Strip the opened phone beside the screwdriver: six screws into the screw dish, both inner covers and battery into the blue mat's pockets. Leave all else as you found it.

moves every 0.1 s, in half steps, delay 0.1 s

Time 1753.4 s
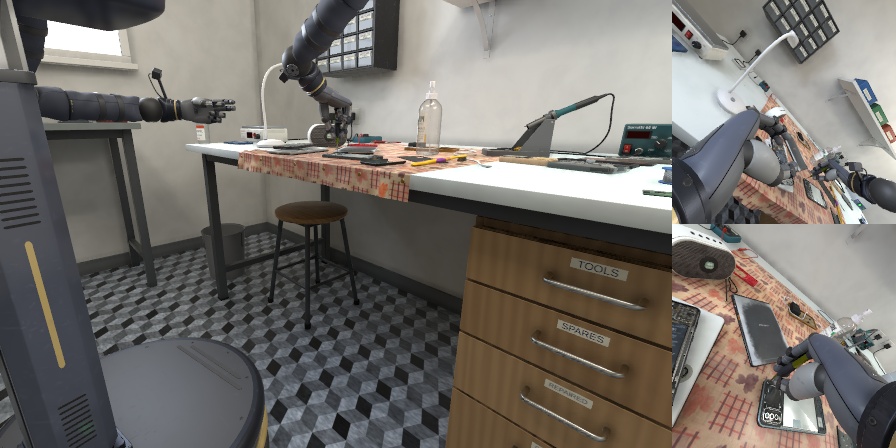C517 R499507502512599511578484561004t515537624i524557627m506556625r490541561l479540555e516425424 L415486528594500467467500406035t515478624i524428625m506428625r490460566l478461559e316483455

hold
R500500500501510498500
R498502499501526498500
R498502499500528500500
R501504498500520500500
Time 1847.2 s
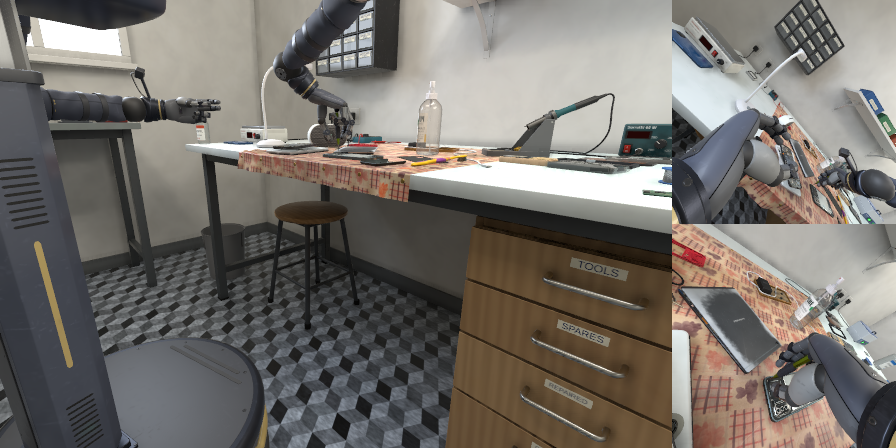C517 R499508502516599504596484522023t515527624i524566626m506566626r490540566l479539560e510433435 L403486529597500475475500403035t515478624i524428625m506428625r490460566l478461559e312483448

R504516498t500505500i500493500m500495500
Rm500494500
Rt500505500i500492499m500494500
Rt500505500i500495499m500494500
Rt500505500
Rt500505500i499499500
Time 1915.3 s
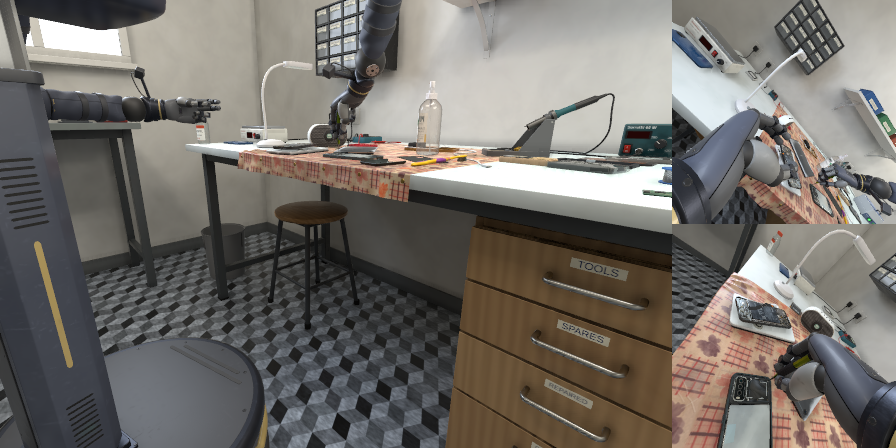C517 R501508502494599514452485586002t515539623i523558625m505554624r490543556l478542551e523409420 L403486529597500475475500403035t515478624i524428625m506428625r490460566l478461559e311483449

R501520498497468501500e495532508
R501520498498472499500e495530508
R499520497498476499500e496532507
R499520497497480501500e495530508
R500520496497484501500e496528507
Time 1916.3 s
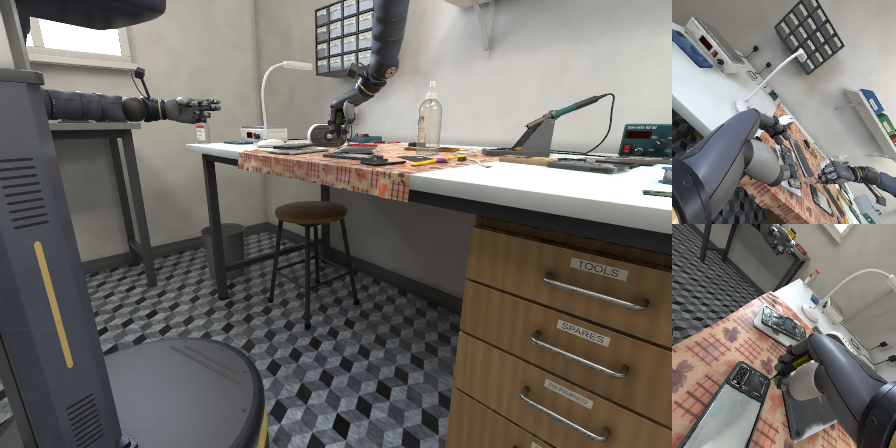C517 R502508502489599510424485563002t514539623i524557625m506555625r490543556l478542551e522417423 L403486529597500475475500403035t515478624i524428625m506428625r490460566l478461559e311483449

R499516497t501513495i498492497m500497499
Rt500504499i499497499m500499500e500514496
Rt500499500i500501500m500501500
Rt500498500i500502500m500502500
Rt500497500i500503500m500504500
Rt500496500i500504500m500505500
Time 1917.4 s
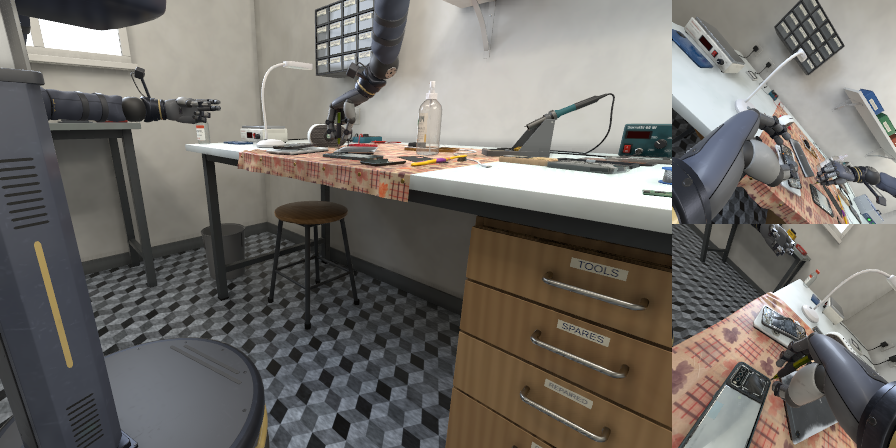C517 R501508502489599510424485563022t515529624i524566625m506566625r490541561l478540555e522418422 L403486529597500475475500403035t515478624i524428625m506428625r490460566l478461559e311483449

R500516496498518499500l500500502
R500516496498538499500r500500502
R499516494500560500500r500500502l501500502
R497516493500576500500r500500502
R497516493497582501500r500500502l500500502
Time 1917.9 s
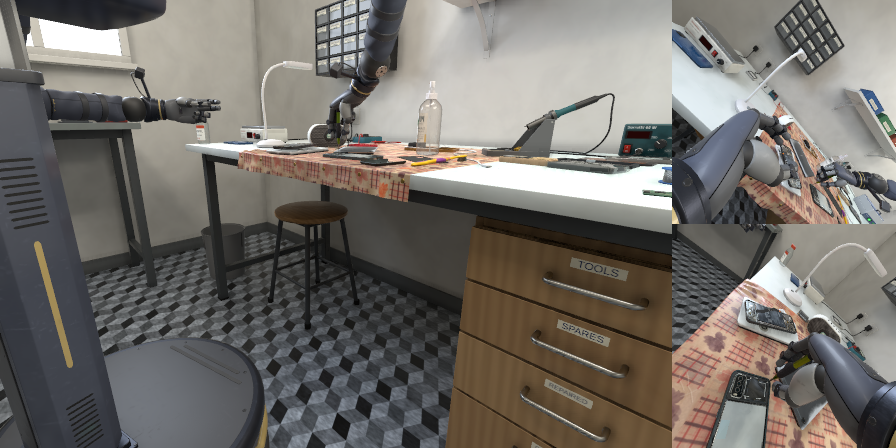C517 R501508503493599514450485585022t515529624i524566625m506566625r490541564l479539558e524414418 L403486529597500475475500403035t515478624i524428625m506428625r490460566l478461559e311483449

R498516496497582501500l500500501
R498516496500582500500e496506509
R496516495498584499500r500499501e500544500
R498516492497584501500e498570499
R500516493497584501500e489572514
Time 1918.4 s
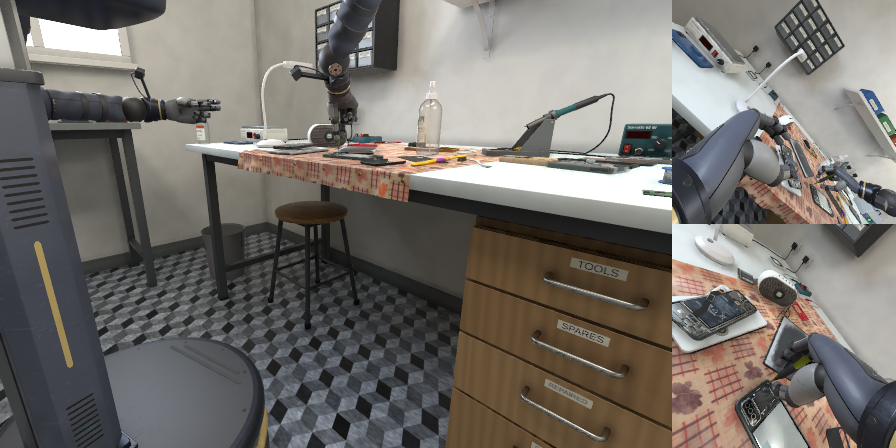C517 R500508503504599515525484596022t515529624i524566625m506566625r490540566l478539559e524412418 L403486529597500475475500403035t515478624i524428625m506428625r490460566l478461559e311483449

R498516496497584501500e474558540
R496516500497582501500e462544559
R496516500497582501500e455538566
R497516498497580501500e452538564
R498516499496568500500
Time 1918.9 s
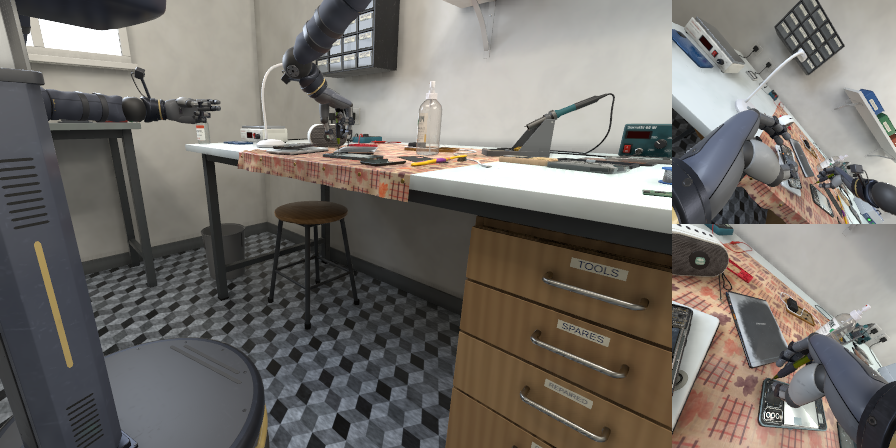C517 R500508503513599508585485550022t515529624i524566625m506566625r490540566l478539559e517425428 L403486529597500476476500403035t515478624i524428625m506428625r490460566l478461559e311483449

R498516499496552500500
R499516497497528501500
R500516496
hold
hold
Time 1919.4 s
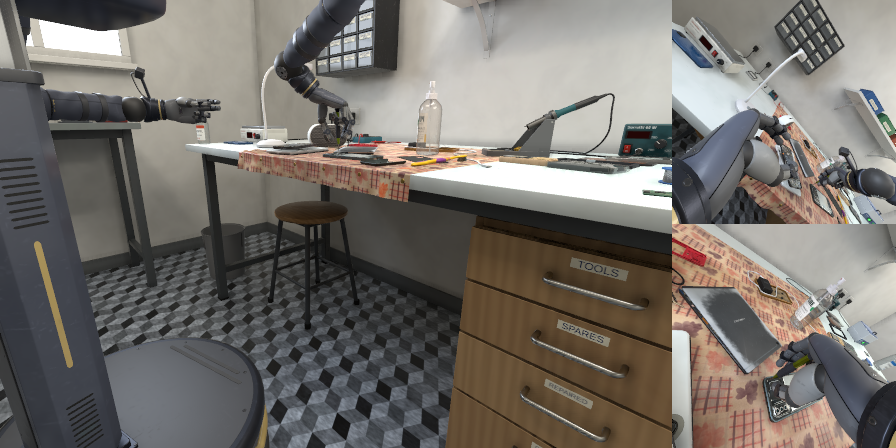C517 R499508503515599503596485522022t515529624i524566625m506566625r490540566l478539559e510430436 L403486529597500475475500403035t515478624i524428625m506428625r490460566l478461559e311483449

hold
hold
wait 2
R499516497t500503500i500496500m500497500
Rm500496500
R501516498i500496500
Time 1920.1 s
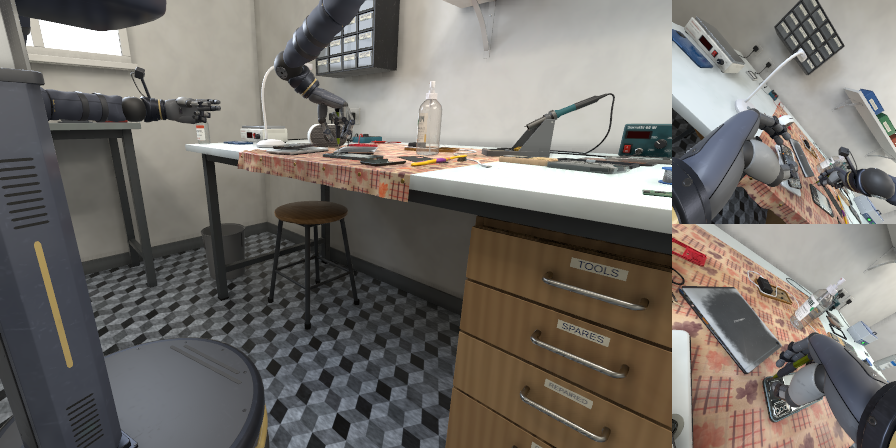C517 R499508503515599503596485522020t515530624i524564625m506565625r490540566l478539559e510430436 L403486529597500475475500403035t515478624i524428625m506428625r490460566l478461559e311483449

Rt500503500i500495500m500496500
Rm500496500
Rt500503500i500495500m500496500
Rt500503500i500496500m500496500
Ri499500500
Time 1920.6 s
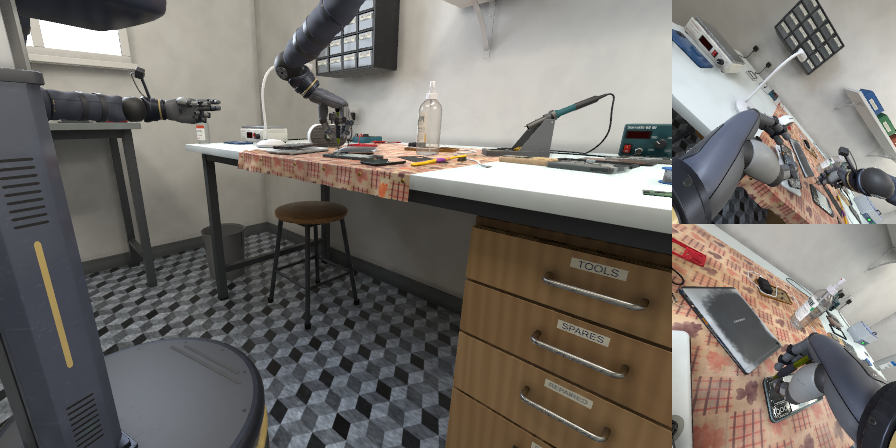C517 R500508503515599503596485522010t515534624i524559626m506559625r490540566l478539559e510430436 L403486529597500475475500403035t515478624i524428625m506428625r490460566l478461559e311483449

Rt500503500
Rt500499500i499497499m500499500
Rt501506498i499493498m500497498r500500499l501500499
Rt501513495i499490497m500493497r500500497l501500497
Rt502518493i498488496m499491496
R499518494r500500497
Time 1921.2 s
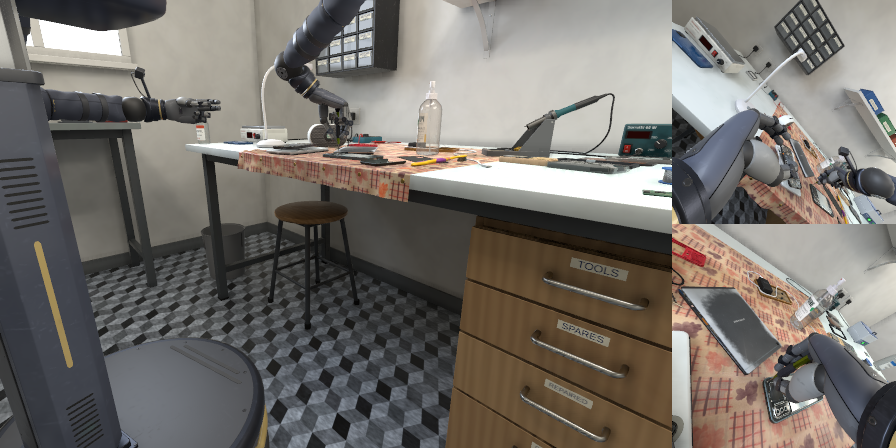C517 R500508503515599503596484522005t515537623i524557625m506556624r490540565l479539558e510430436 L403486529597500475475500403035t515478624i524428625m506428625r490460566l478461559e311483449

R499520494t502516494r500500497l500500498
R500520496498496503500m500495498l501500498
R502520494498490503500r500500497l501501498
R502520494496484502500t502516494i497488496r500500497l500501498
R502520494497482501500
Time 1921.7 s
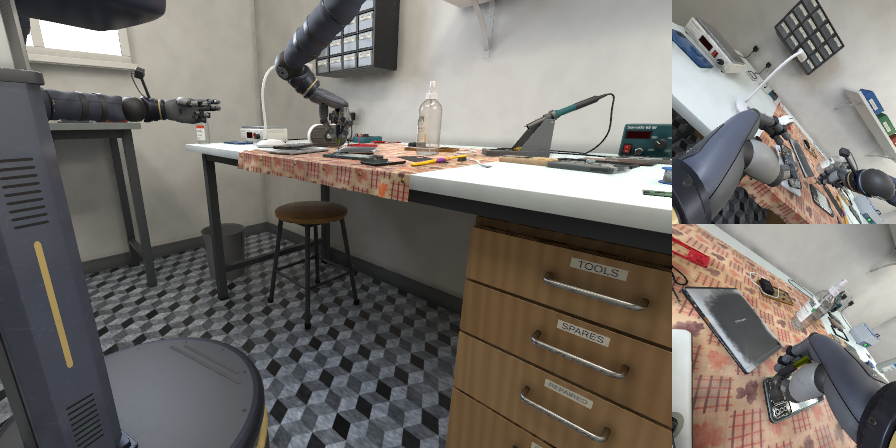C517 R500508503515599504596485525002t515538623i524557626m506554624r490540561l479540555e511430435 L403486529597500475475500403035t515478624i524428625m506428625r490460566l478461559e311483449

R502520494497478501500i497487495m500494497r500501497l500500498
R500520493496472502500e515488484
R503520492496468502500t502517494l500501498
R503520492496466502500
R503520492496464502500m500495498r500501499
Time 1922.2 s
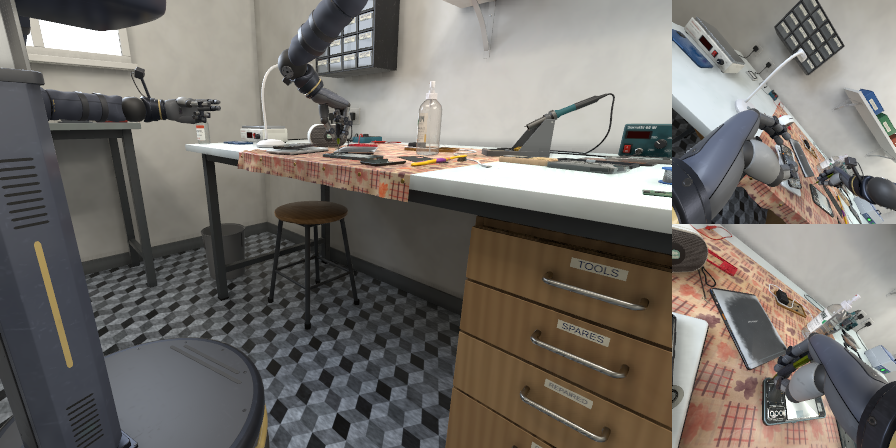C517 R500508503514599507587484547002t515538623i524556626m506554624r490541557l479540552e515426431 L403486529597500475475500403035t515478624i524428625m506428625r490460566l478461559e311483449

R503520492497460501500
R503520492497460501500e519490470
R503520492496460502500t501515494i498488495m500496498r499502499l500501500e517486473
R504520493496460502500t501514495e517492470
R503520495497460501500e516492472
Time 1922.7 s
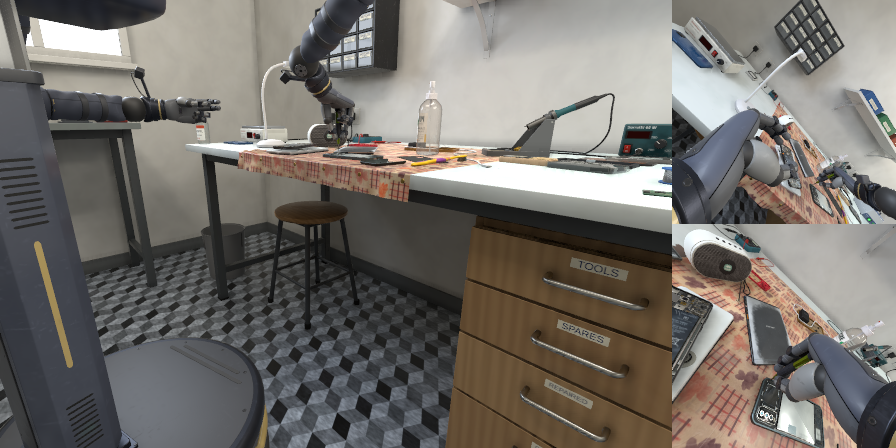C517 R500508502511599511565485575002t516538623i524556626m506554624r490542556l478542551e521422423 L403486529597500475475500403035t515478624i524428625m506428625r490460566l478461559e311483449

R503520495499460502500i497490496e513490475
R504520493498460503500t501513495
R504520493496460502500
R503520495497460501500e510504473
R503520495497460501500t501515495i497489496e509508475
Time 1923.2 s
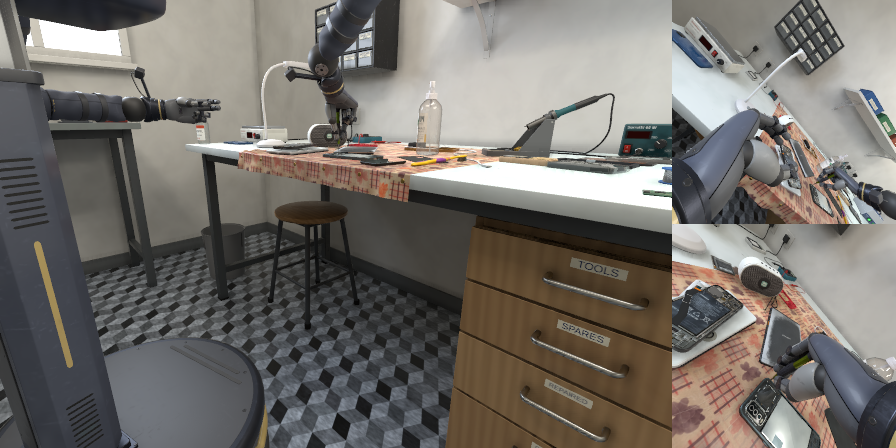C517 R500508502506599514533485593002t516538623i525556625m506554624r490543556l478542551e525418416 L403486529597500475475500403035t515478624i524428625m506428625r490460566l478461559e311483449

R503520495497460501500
R503520495497460501500
R505520496497460501500
R505520496497460501500
R505520496497460501500t501513495m500497499
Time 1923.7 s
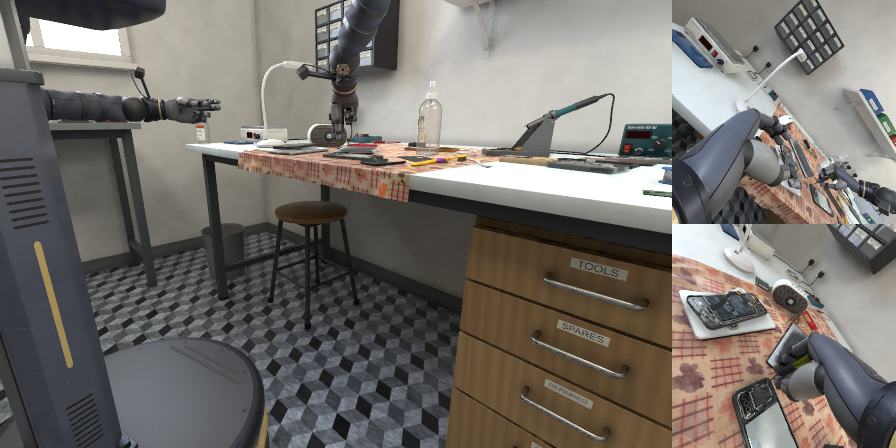C517 R501508502501599515496485599002t516538624i524556626m506554624r490543556l478542551e526415413 L403486529597500475475500403035t515478624i524428625m506428625r490460566l478461559e311483449

R505520496497460501500t500512495m500498499
R504520498497460501500t500511496i497490496
R504520498497460501500
R504520498497460501500t501514495i497489496m500497499e490508522
R504520498498462499500t501515494i497488495
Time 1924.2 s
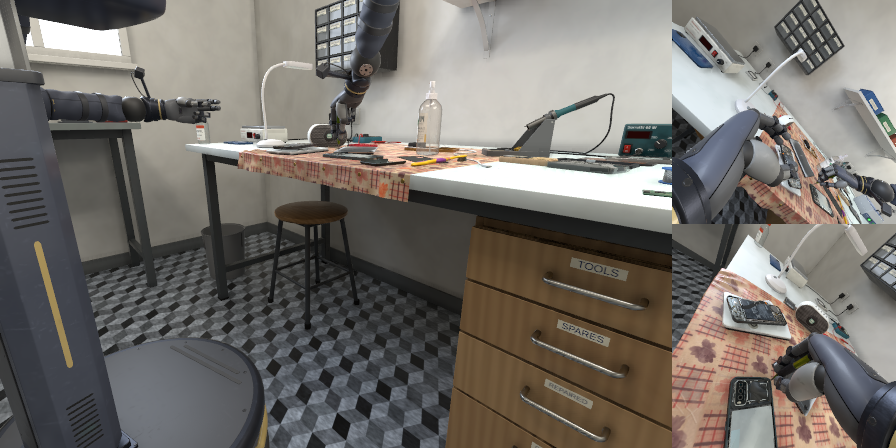C517 R501508502495599514460485590002t515537624i524556626m506554624r490543556l478542551e524409419 L403486529597500475475500403035t515478624i524428625m506428625r490460566l478461559e311483449

R504520498498464499500t501516494
R504520498497466501500e492524516 Le500498500
R504520498497470501500t501515495e494528510
R502520497498476499500e496528507
R501520498498478499500e496532507
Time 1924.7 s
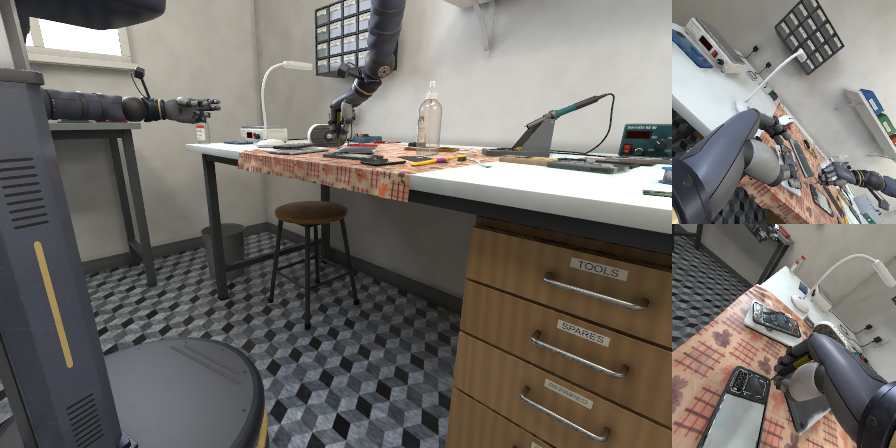C517 R501508502491599512433485573002t515538623i524556626m506554624r490543556l478542551e522412423 L403486529597500476476500403035t515478624i524428625m506428625r490460566l478461559e311483449

R501520498497482501500e495528504
R502520497497488501500t501514495i498489496e496522502
R502520497498492499500t501513495m500498500
Rm500499500
Rt501512496
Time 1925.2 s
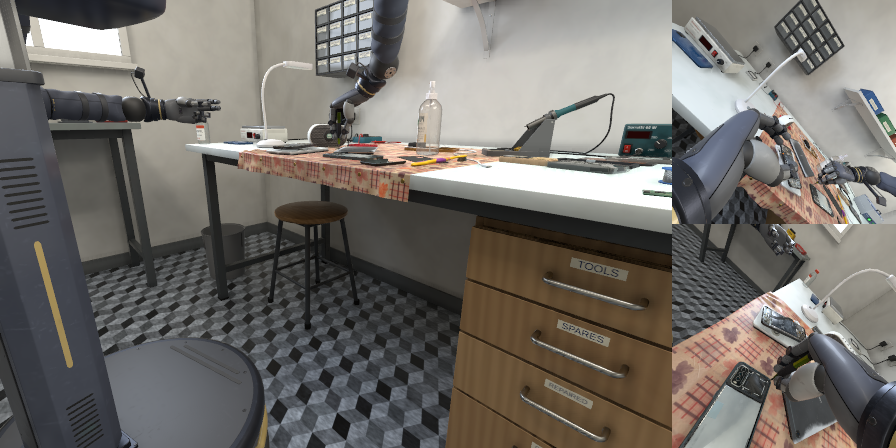C517 R501508502489599510424485563002t515538624i524556626m506554625r490543556l478542551e521416424 L403486529597500475475500403035t515478624i524428625m506428625r490460566l478461559e311483449

Rt501511496i497490496
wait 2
R502518497
R501516498t500509497i498493497m500499500
Rt500503499i499497499
Rt500499500i500501500m500501500
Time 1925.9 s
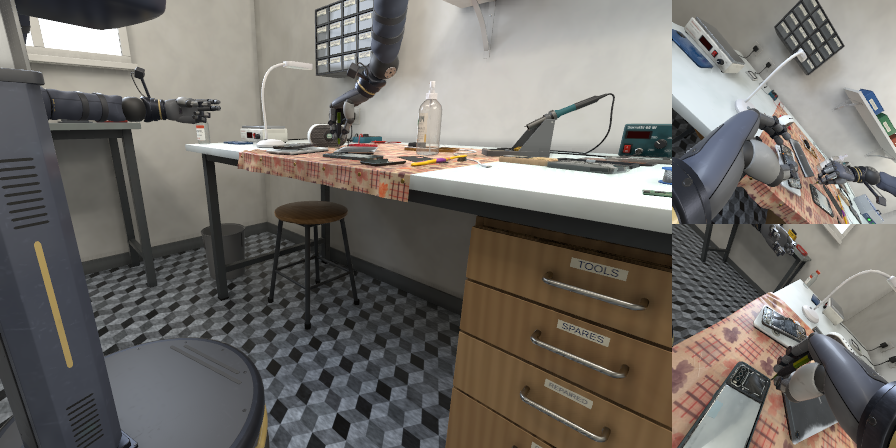C517 R501508503489599510423485563003t515537624i524556626m506554625r490543556l478542551e521416424 L403486529597500475475500403035t515478624i524428625m506428625r490460566l478461559e311483449

Rt500498500i500502500m500503500
Rt500497500i500503500m500504500
Rt500496500i500504500m500505500
Rt500492500i499509499m500510500r500498504l501498503
Rt500495501i499507500m500508501r500499504l501497504
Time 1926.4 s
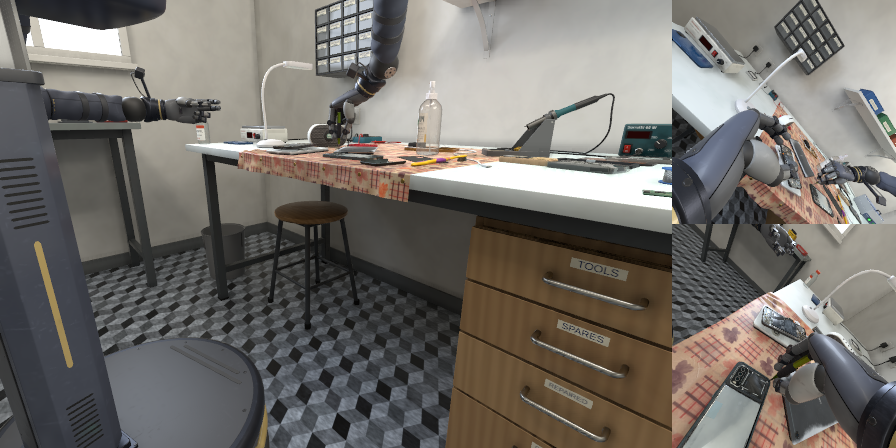C517 R501508503489599510423485563010t515533624i525559626m506558625r490543556l478542551e521416424 L403486529597500475475500403035t515478624i524428625m506428625r490460566l478461559e311483449

Rr500498507l500499503
Ri500501500l501498503
R502516497498504499500r500500504l501498503e503514495
R502516494498520499500r500500502e512512477
R502516494497538501500r500500502l500500502e516504468
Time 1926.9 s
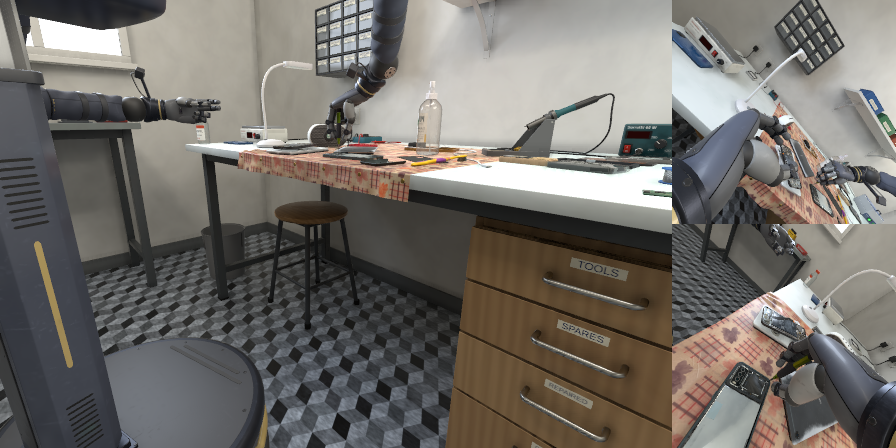C517 R501508503490599510424485563022t515528625i524566625m506566625r490540563l479539556e521416423 L403486529597500475475500403035t515478624i524428625m506428625r490460566l478461559e311483449

R499516494500558500500r500500502e516490468
R499516494500576500500
R497516493499582502500r500500501l500501501
R496516495497582501500e496482509 Le501500498
R498516496498584499500e496506509
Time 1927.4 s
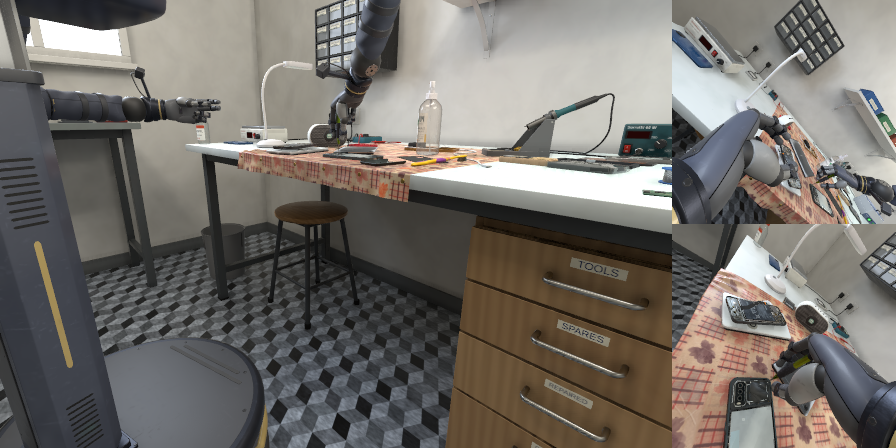C517 R501508502496599515471484594022t515528625i524566625m506566625r490541566l478539559e525411417 L403486529597500475475500403035t515478624i524428625m506428625r490460566l478461559e311483449

R499516494498584499500e499540502
R497516493497582501500e497566501
R497516493497582501500
R498516496497584501500
R496516500497584501500e463540562
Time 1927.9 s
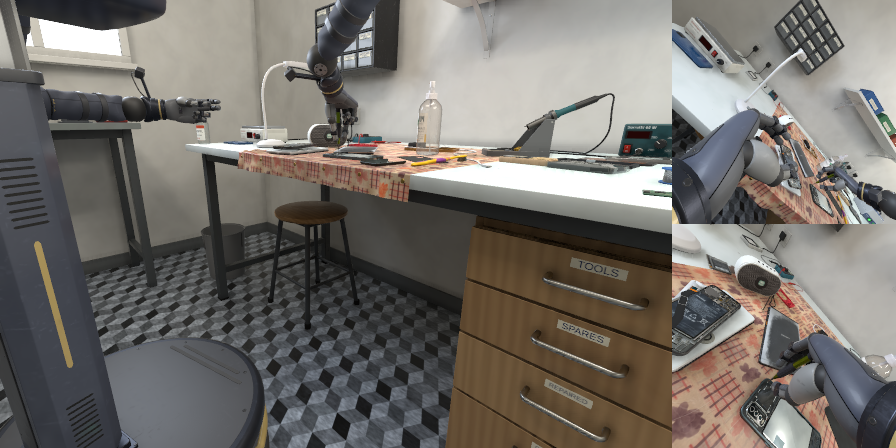C517 R500508502507599514546484587022t515528625i524566625m506566626r490540566l478539559e523419419 L403486529597500475475500403035t515478624i524428625m506428625r490460566l478461559e311483449

R496516500496584500500t500499500e454538568
R496516500496580500500e450540563
R497516498497568501500e456534550
R499516497497550501500
R499516497497528501500
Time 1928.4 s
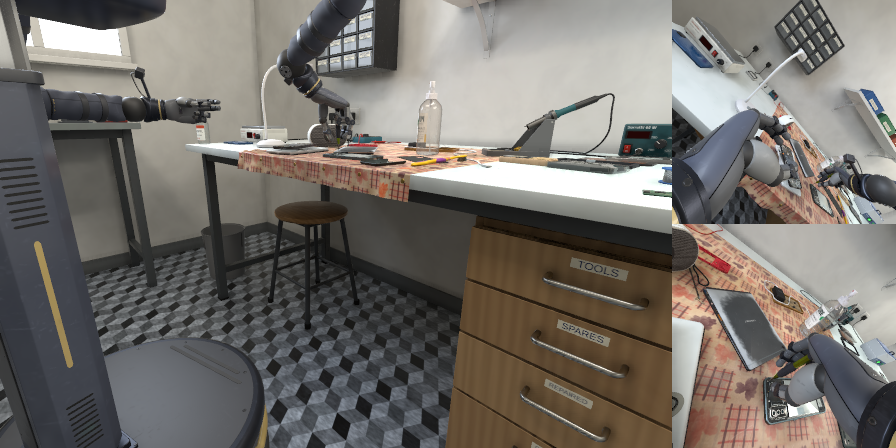C517 R499508503514599505593485533023t515528625i524566625m506566626r490540566l478539559e513428434 L403486529597500475475500403035t515478624i524428625m506428625r490460566l478461559e311483449

hold
hold
hold
hold
hold
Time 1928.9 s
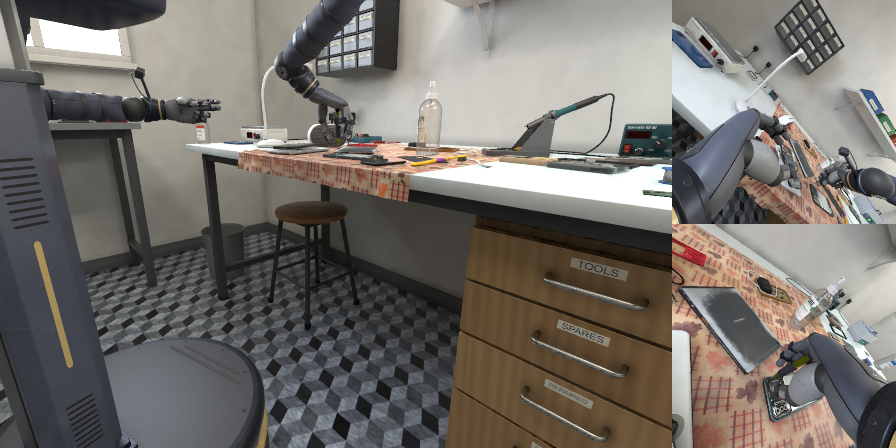C517 R499508503515599503596485522023t515527625i524566625m506566626r490540566l478539559e510430437 L403486529597500475475500403035t515478624i524428625m506428625r490460566l478461559e311483449

hold
hold
hold
hold
hold
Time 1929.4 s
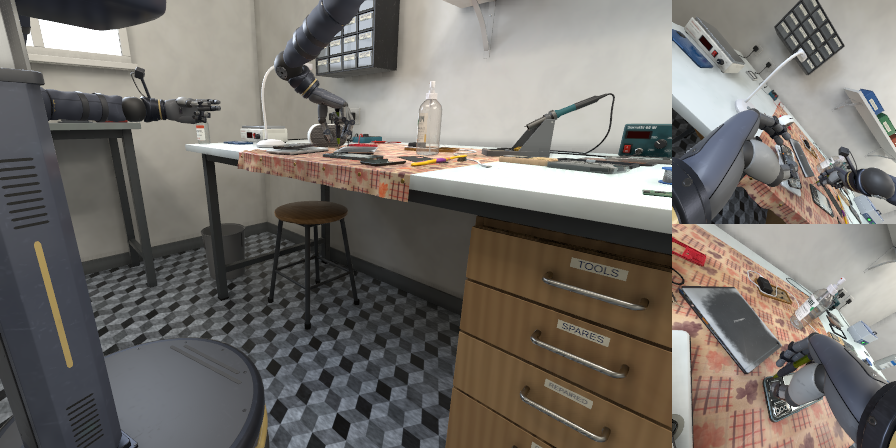C517 R499508503515599503596485522023t515527625i524566625m506566626r490540566l478539559e510430437 L403486529597500475475500403035t515478624i524428625m506428625r490460566l478461559e311483449

hold
hold
hold
hold
R502516497
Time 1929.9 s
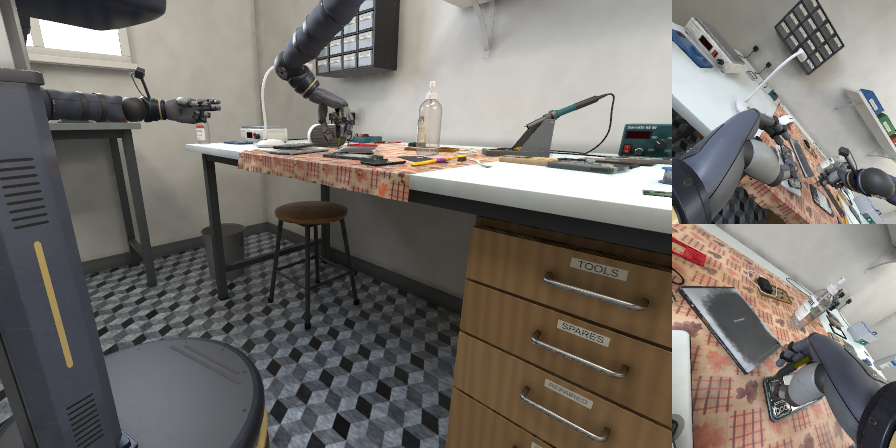C517 R499508503515599503596485522023t515527625i524566625m506566626r490540566l478539559e510430437 L403486529597500475475500403035t515478624i524428625m506428625r490460566l478461559e311483449

Rt500506500i500496500m501495500
hold
Rt500506500i500495500m500494500
Rt500506500i500495500m500494500
Rt500505500i500495500m500495500
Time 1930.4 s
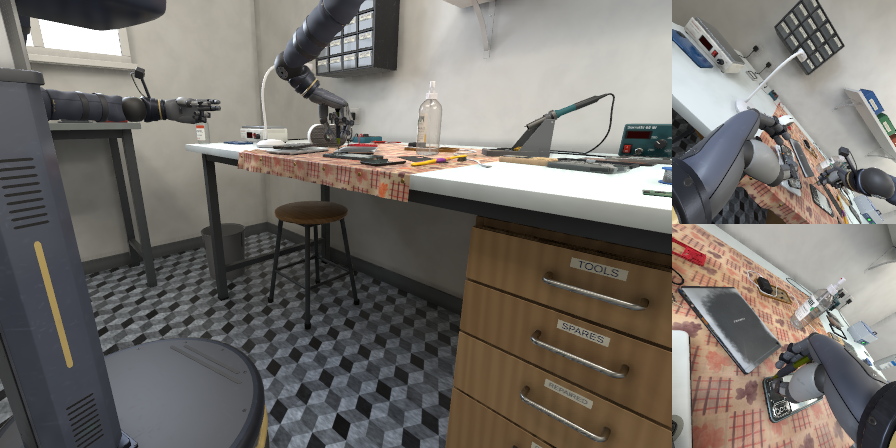C517 R500508503515599503596485522013t515533625i524562625m507561626r490540566l478539559e510430436 L403486529597500475475500403035t515478624i524428625m506428625r490460566l478461559e311483449

Ri500495500
Rt500505498i499498499m500498498
Rt501512495i499496498m499495497r500500497l501500498
Rt501514495i499495498m499494497
Rt501515494i499493497r500500497l501501497
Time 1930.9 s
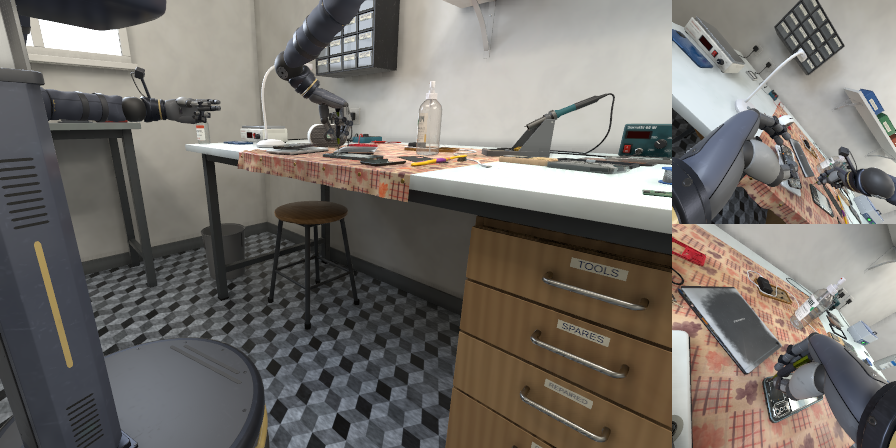C517 R500508503515599503596485522005t516537624i524559625m506556625r490540566l478539559e510430436 L403486529597500475475500403035t515478624i524428625m506428625r490460566l478461559e311483449

R500518496t501517493i498492497m500494497r500500497
R500520496499496502500t501518493i498491497l501500498
R500518496497490501500t501518493m500494497r500500497l500500498
R500518496497484501500i498490496r500500497l500500498
R503518495499480502500t501518493l500500498
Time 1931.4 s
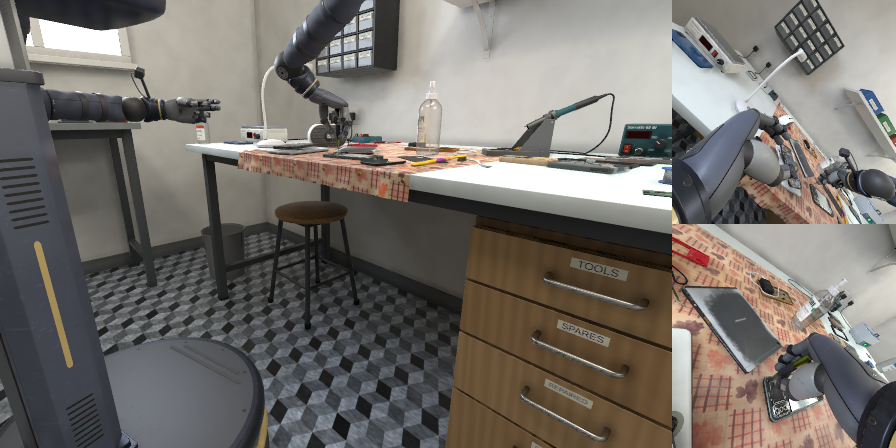C517 R499508503515599504596485525003t516538624i524558625m506555624r490540561l479540555e511429436 L403486529597500475475500403035t515478624i524428625m506428625r490460566l478461559e311483449

R503518495498478503500r500501497l500501498
R502518494496474502500
R502518494497468501500e516488482
R502518494497464501500r500501498l500501499
R503518495497462501500
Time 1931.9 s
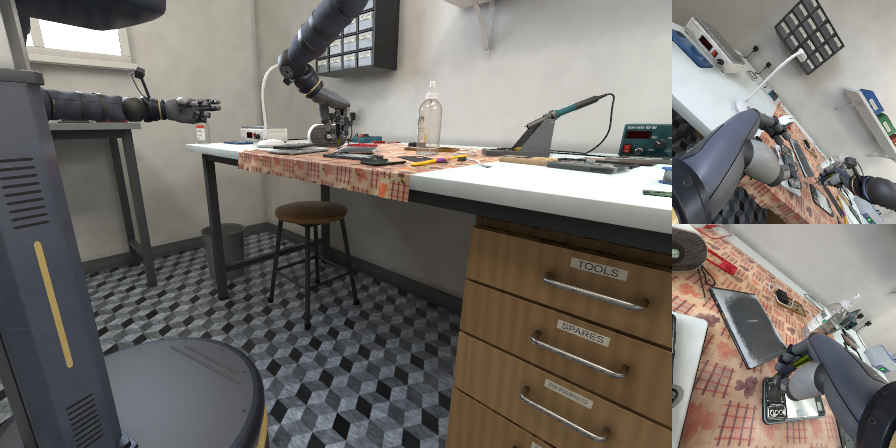C517 R500508502514599507587485547003t516538624i523558625m506554624r490541557l478541552e515426431 L403486529597500475475500403035t515478624i524428625m506428625r490460566l478461559e311483449

R503518495499462502500
R504518493498460503500
R503518495496460502500e517486473
R503518495497460501500
R503518495497460501500
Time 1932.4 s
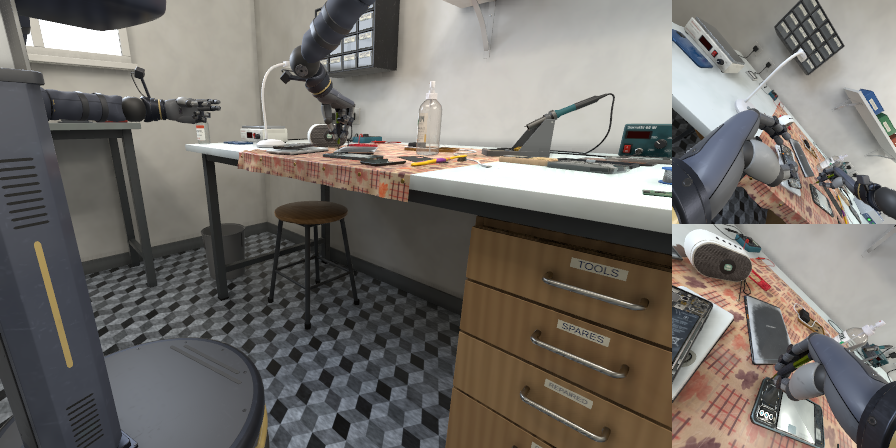C517 R500508502510599511565485575003t516538624i523558625m506554624r490542556l478542551e521422423 L403486529597500475475500403035t515478624i524428625m506428625r490460566l478461559e311483449

R503518495497460501500
R504520493499460502500e512494474
R504520493499460502500e512494474
R503518495497460501500e511506472
R503518495497460501500
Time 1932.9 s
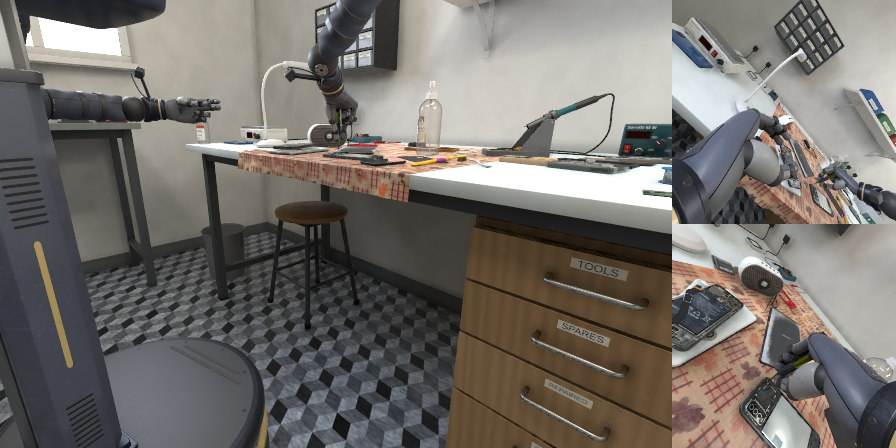C517 R500508502506599515533484593003t516538624i523558625m506554624r490542556l478542551e525418416 L403486529597500475475500403035t515478624i524428625m506428625r490460566l478461559e311483449

R503520495497460501500
R503518495497460501500
R505518496496460502500t500518493m500494498r499501500
R504520498496460502500
R502518497497460501500
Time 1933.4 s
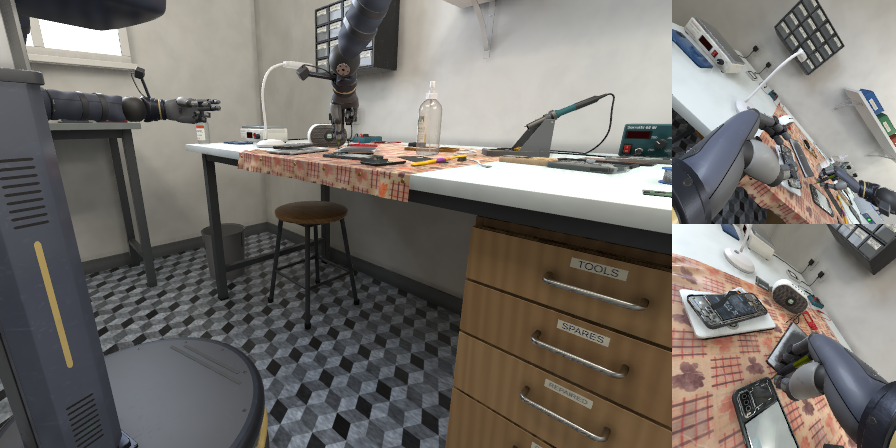C517 R501508502501599515496485599003t516538624i523558625m506555624r490542556l478542551e526415413 L403486529597500475475500403035t515478624i524428625m506428625r490460566l478461559e311483449

R503518495497460501500
R502520497497460501500
R502520497497460501500
R502518497497460501500e491508521
R502518497497462501500e494518517
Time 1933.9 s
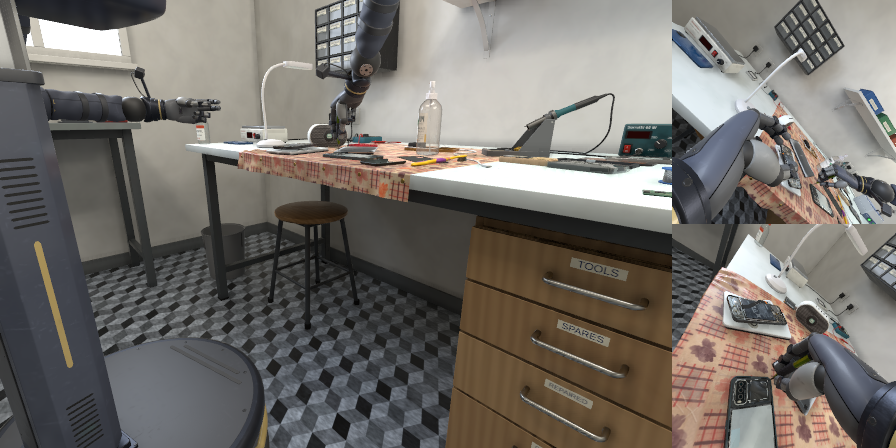C517 R501508502495599514460485590003t515538624i523558625m506554625r489543556l478542551e524409419 L403486529597500475475500403035t515478624i524428625m506428625r490460566l478461559e311483449

R502518497497464501500e493524515 Le502500501
R501518498497466501500t500517494m499495498e493530515
R501520498497470501500e492528512
R502518497497474501500e495530508
R499520497497478501500e495530504
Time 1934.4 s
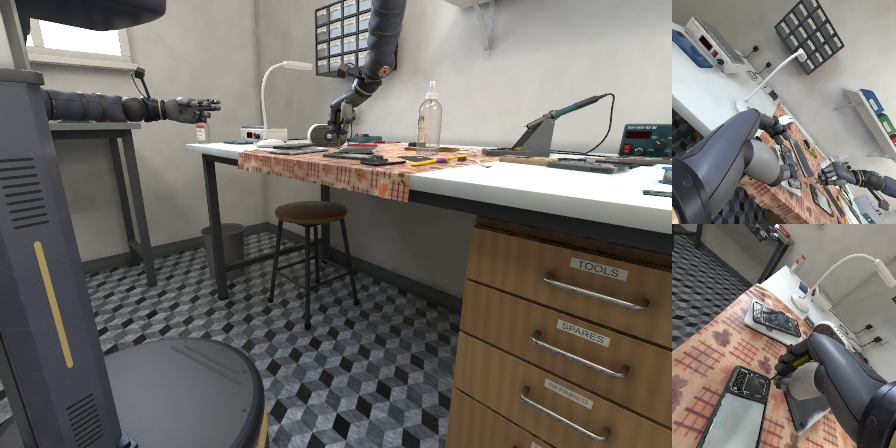C517 R501508502491599512433485573003t515538624i523558625m506554625r489543556l478542551e522413422 L403486529597500476476500403035t515478624i524428625m506428625r490460566l478461559e311483449

R499520497498484499500e496526507
R500518496498488499500t500515494i499492497m501496498e497520505
R502520497497492501500t502515494i499493498m500494497
R499520497
hold
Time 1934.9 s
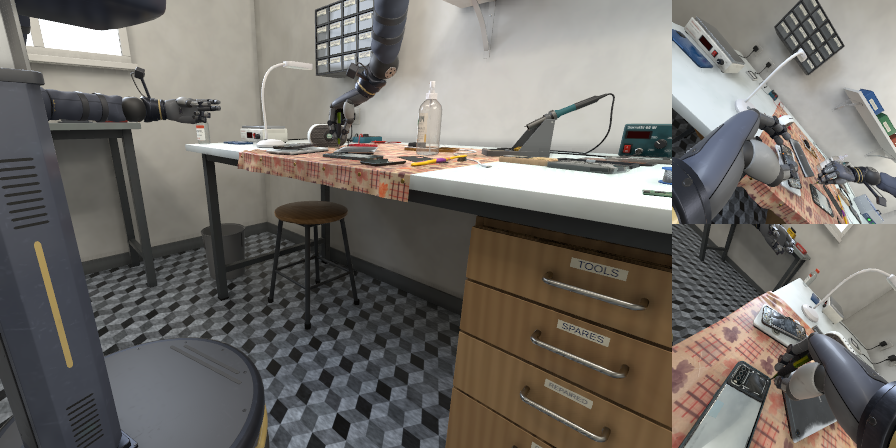C517 R502508502490599510424485563003t515538624i524558625m506555625r489543556l478542551e522417423 L403486529597500475475500403035t515478624i524428625m506428625r490460566l478461559e311483449

Rm500495497
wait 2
R499518497
R499516497t501512496i499495498m500496498
Rt500504499i500498500m500499500
Rt500499500i500501500m500501500
Rt500498500i500502500m500502500
Rt500497500i500504500m500503500
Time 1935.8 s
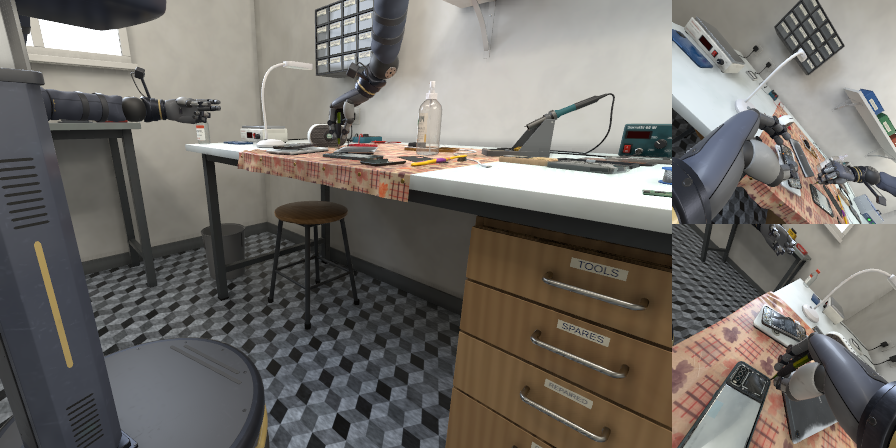C517 R501508503490599510424486563006t515536624i524559625m506555625r489543556l478542551e521417423 L403486529597500475475500403035t515478624i524428625m506428625r490460566l478461559e311483449

Rt500496500i500505500m500504500
Rt500492500i500506500m500510500r500499502l501498502
Rt500494500i500504500m500508500r500498506l500499502
R502516497r500499504l501498505
Rr500499503l500499503
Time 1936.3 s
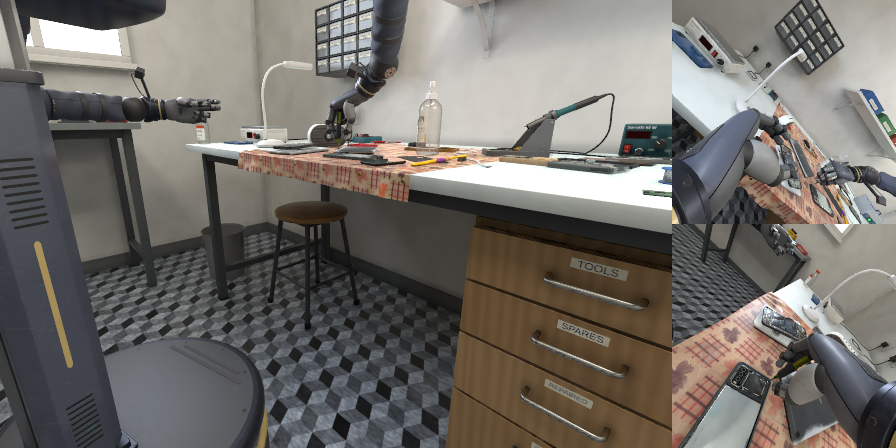C517 R501508503489599510424485563022t515529624i524565625m506565625r490541560l478540553e521417423 L403486529597500475475500403035t515478624i524428625m506428625r490460566l478461559e311483449

R502516497500502500500m500500501r500500502
R500516496500518500500l500500502
R499516494498540499500r500500502
R499516494498560499500r500500502
R499516494498574499500r500500502l501500502
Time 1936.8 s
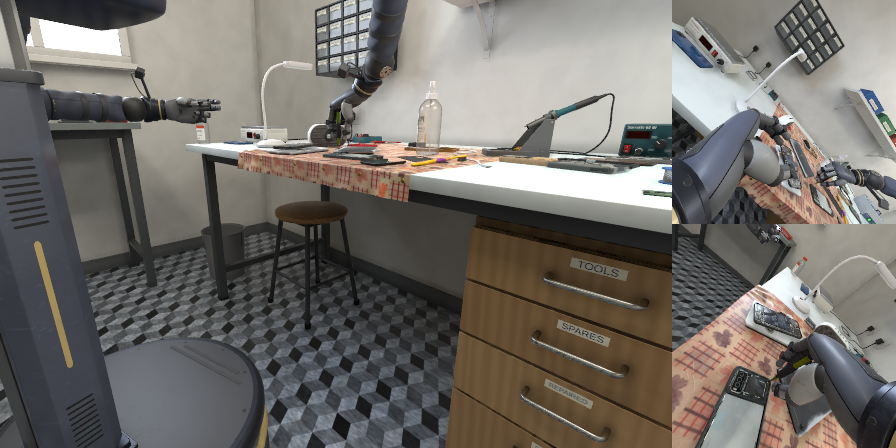C517 R501508503492599512438485577023t515528624i524566625m506566626r490541563l478539557e523415420 L403486529597500475475500403035t515478624i524428625m506428625r490460566l478461559e311483449

R497516493499582502500r500500502
R496516495499584502500
R498516496498584499500r500500501l500500501e497508508
R498516496498582499500e499540502
R497516493497582501500e499574494
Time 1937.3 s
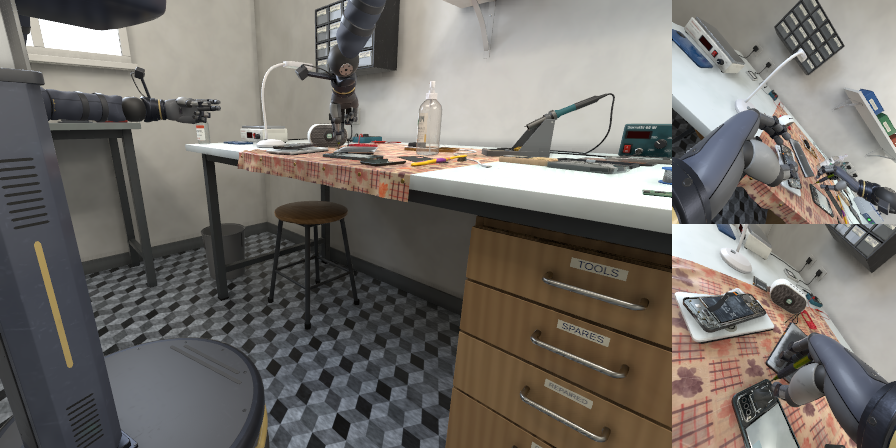C517 R500508503502599516510484598023t515528624i524566625m506565626r490541565l478539559e524410418 L403486529597500475475500403035t515478624i524428625m506428625r490460566l478461559e311483449

R498516492497584501500
R499516494497584501500
R496516500497582501500e463540562
R497516501497584501500
R497516501497582501500
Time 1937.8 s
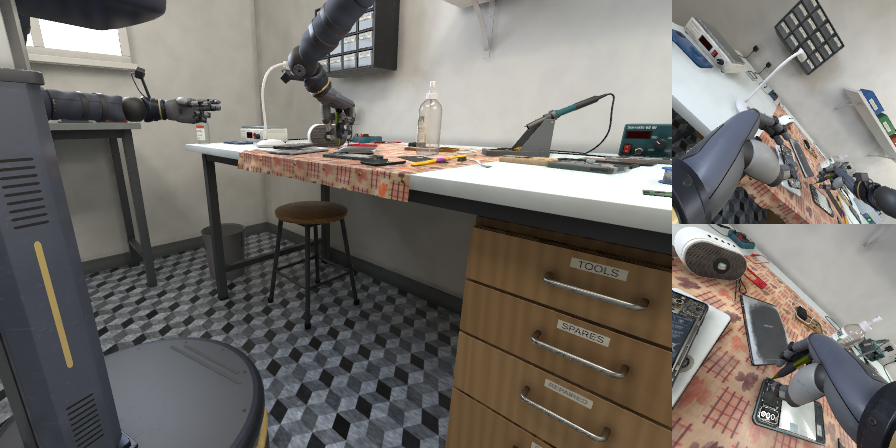C517 R500508503511599510576485563023t515528624i524566625m506565626r490541566l478539560e520424424 L403486529597500476476500403035t515478624i524428625m506428625r490460566l478461559e311483449

R497516498497568501500
R498516496497550501500e463524538
R499516497497528501500
hold
hold
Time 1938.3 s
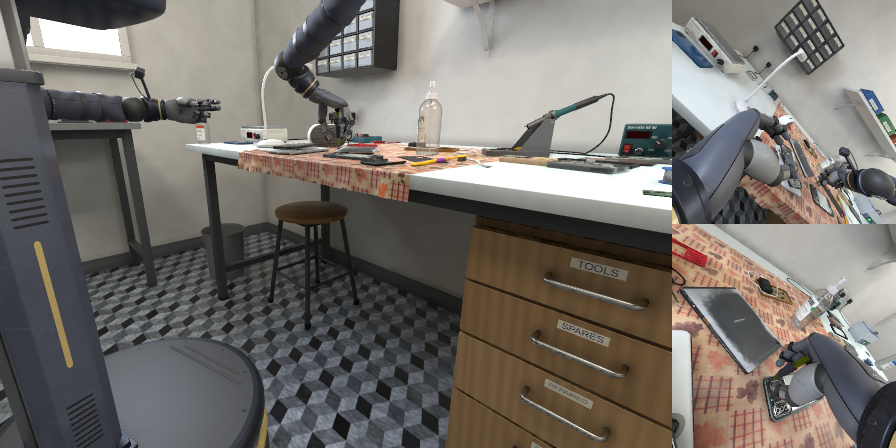C517 R499508503515599504596485522023t515528624i524566625m506565626r490541566l478539560e511431436 L403486529597500475475500403035t515478624i524428625m506428625r490460566l478461559e311483449

hold
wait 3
R502516497
R503516495t500504500i500496500m500495500
Rt500505500i500495500
Rt500505500i500495500m500494500
